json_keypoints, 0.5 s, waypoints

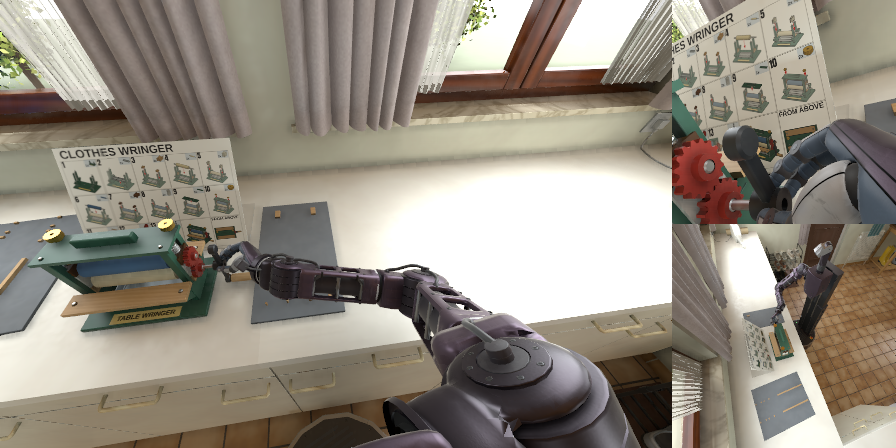R 538 42 89, 35 83 -44, 93 -38 1, 15, tips 13 25 104, 20 51 105, 4 54 105, -8 36 47, -18 35 42. Base. Head -28 46. Camera 122 -40 564, 61 -32 -72, -47 -88 0
{"arm": {"points": [496.3, -58.0, 141.6, 521.7, 48.2, 88.8, 553.7, 35.1, 89.2], "thumb": [13.5, 25.4, 103.6], "index": [20.2, 51.0, 104.7], "middle": [4.4, 54.0, 104.8], "ring": [-8.3, 35.8, 46.6], "little": [-18.3, 35.4, 42.5]}, "base": [0.0, 0.0, 0.000], "head": [-0.487, 0.803]}

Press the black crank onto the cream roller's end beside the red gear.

{"arm": {"points": [500.9, -46.0, 141.5, 533.0, 57.4, 88.8, 551.7, 49.7, 89.1], "thumb": [13.8, 49.4, 93.6], "index": [18.2, 40.7, 100.4], "middle": [4.3, 39.1, 97.1], "ring": [-8.6, 35.6, 46.8], "little": [-17.8, 34.6, 43.2]}, "base": [-0.1, 0.0, 0.000]}
